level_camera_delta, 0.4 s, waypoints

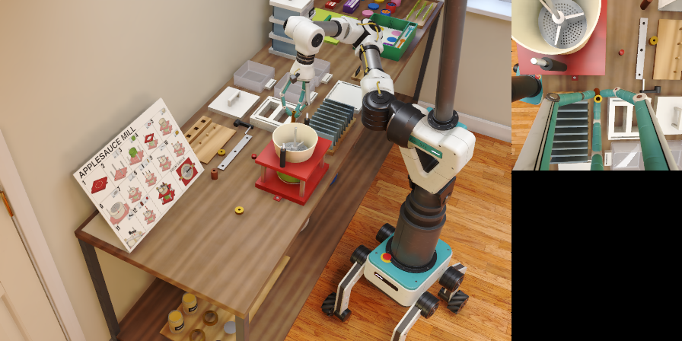R 141 1184 1543, -12 99 -11, -54 3 84, 11, tips 0 -10 199, 12 7 199, -11 7 199. Base. Camera 2119, 0 69 73, 100 0 0

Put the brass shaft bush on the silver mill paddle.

R507381448500502500489t500505498i494498498m508495497 B500500500
